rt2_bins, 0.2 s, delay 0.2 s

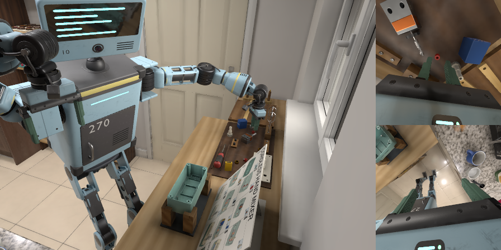R 328 -281 417, 0 0 -100, 0 -100 0, 110. L 436 688 49, -1 0 -100, -77 63 1, 32. Base. Camera 945 -491 760, -56 66 -50, 76 65 2

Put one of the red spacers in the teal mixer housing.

0 128 128 128 128 128 128 0 129 128 117 128 128 128 181 128 128 128
